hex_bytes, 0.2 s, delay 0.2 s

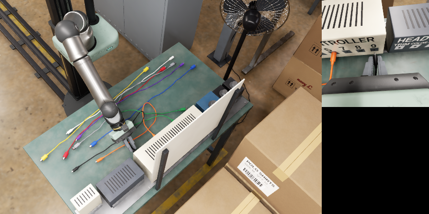R -34 1374 584, 46 73 -50, -73 0 -68, 11. Camera 2336, 6 86 51, 100 -7 0

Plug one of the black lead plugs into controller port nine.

8007FF800800800800FFF
